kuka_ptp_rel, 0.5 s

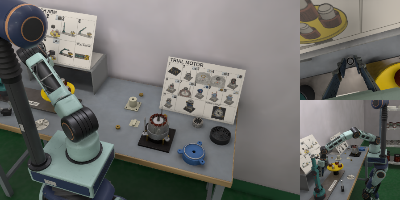R joints -62 59 -28 63 18 53 38, 523 481 68, 24 1 -97, 2 -100 0, 31. Torso joints 384. Base. Camera -639 -455 1057, 75 21 -63, 29 -96 3

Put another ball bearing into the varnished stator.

PTP_REL {A1 2.85, A2 -11.16, A3 0.96, A4 4.36, A5 -1.16, A6 10.08, A7 -5.23}
GRIP(20.2)
